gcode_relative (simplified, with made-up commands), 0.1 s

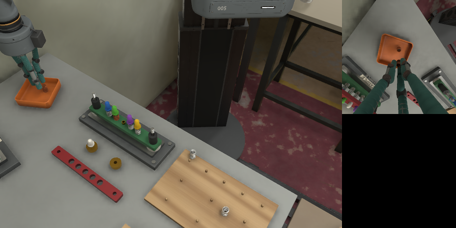R 255 -574 77, 0 1 -100, -79 62 1, 15. Base. Camera 940 -192 737, -64 2 -77, 3 100 0

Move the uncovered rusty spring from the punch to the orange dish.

G91 G1 X0.0 Y0.0 Z0.0 A0.0 B0.0 C0.0 S11.4
